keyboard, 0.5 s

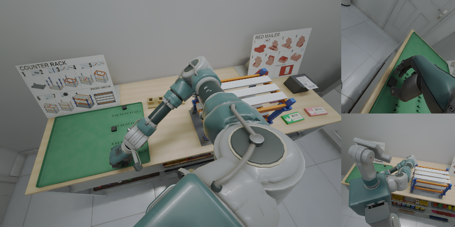R -224 668 151, -1 100 -2, -95 -1 -30, 31, tips 15 24 124, 24 70 125, 6 70 125, -10 40 66, -22 39 60. Base. Head -41 57. Camera 1566, 0 84 54, 100 0 0

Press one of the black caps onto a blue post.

> a4 f9 w3 l1
